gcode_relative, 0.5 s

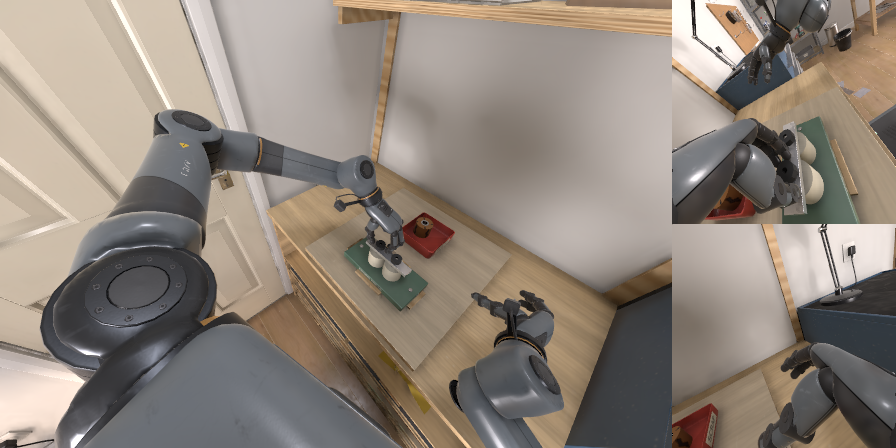R 492 -145 169, 70 41 -58, 50 -87 0, 85, tips 17 -4 124, 28 97 125, 6 97 124, -13 40 67. L 518 152 128, -2 1 -100, -4 100 1, 34, tips 17 -22 124, 26 -72 125, 6 -72 125, -13 -40 66. Base. Camera 117 44 639, 57 37 -73, 55 -84 0

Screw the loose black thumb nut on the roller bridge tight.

T1 G91 G1 X0.0 Y0.0 Z0.0 A0.0 B0.0 C0.0 S84.6
T2 G91 G1 X-0.5 Y-0.1 Z0.4 A-0.3 B-0.1 C15.3 S33.8
